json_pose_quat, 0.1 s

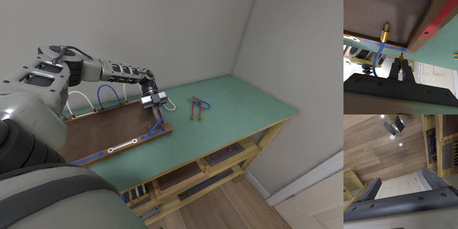R 300 -290 1054, 0 0 -100, 56 83 0, 110. L 405 313 909, -33 -67 -67, 90 -45 0, 11. Base. Head 35 41. Camera 108 49 1298, 61 44 -66, 58 -81 0
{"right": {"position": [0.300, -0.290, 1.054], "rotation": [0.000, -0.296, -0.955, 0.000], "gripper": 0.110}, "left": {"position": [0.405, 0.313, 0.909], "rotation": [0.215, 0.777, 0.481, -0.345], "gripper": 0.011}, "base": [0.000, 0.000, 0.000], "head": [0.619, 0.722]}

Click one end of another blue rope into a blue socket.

{"right": {"position": [0.301, -0.290, 1.054]}, "left": {"position": [0.405, 0.313, 0.899], "gripper": 0.000}}
